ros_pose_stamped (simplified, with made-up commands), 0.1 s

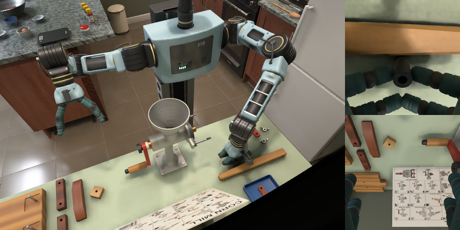R 300 -490 292, 50 0 -87, 0 100 0, 112, tips 19 -66 131, 19 66 131, -19 66 131, -19 -66 131. L 495 14 11, 0 0 -100, -1 -100 0, 14, tips 19 15 109, 19 -15 109, -19 -7 108, -19 6 108. Base. Camera 835 -348 832, -62 21 -76, 37 93 -5
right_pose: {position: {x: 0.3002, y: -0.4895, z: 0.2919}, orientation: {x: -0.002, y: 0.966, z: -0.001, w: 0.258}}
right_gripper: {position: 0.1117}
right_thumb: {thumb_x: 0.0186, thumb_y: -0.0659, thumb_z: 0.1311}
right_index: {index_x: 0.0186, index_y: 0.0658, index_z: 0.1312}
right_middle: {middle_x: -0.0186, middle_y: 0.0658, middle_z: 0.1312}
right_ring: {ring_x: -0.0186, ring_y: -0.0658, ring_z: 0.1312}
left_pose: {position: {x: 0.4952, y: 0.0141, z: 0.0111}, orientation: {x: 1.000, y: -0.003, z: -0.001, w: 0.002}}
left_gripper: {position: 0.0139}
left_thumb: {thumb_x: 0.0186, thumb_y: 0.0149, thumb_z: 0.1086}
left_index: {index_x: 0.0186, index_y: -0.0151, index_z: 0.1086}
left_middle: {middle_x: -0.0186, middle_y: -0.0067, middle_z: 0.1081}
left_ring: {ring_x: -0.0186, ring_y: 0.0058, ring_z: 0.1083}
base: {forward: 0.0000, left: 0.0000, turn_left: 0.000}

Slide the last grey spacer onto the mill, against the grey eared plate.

right_pose: {position: {x: 0.3002, y: -0.4894, z: 0.2920}, orientation: {x: -0.001, y: 0.966, z: -0.001, w: 0.258}}
right_thumb: {thumb_x: 0.0186, thumb_y: -0.0658, thumb_z: 0.1312}
right_index: {index_x: 0.0186, index_y: 0.0657, index_z: 0.1312}
right_middle: {middle_x: -0.0186, middle_y: 0.0657, middle_z: 0.1312}
right_ring: {ring_x: -0.0186, ring_y: -0.0657, ring_z: 0.1312}
left_pose: {position: {x: 0.4948, y: 0.0132, z: 0.0403}, orientation: {x: 1.000, y: -0.003, z: 0.001, w: 0.006}}
left_gripper: {position: 0.0000}
left_thumb: {thumb_x: 0.0186, thumb_y: 0.0124, thumb_z: 0.1071}
left_index: {index_x: 0.0186, index_y: -0.0109, index_z: 0.1063}
left_middle: {middle_x: -0.0186, middle_y: -0.0041, middle_z: 0.1064}
left_ring: {ring_x: -0.0186, ring_y: 0.0033, ring_z: 0.1066}
base: {forward: 0.0000, left: 0.0001, turn_left: 0.000}
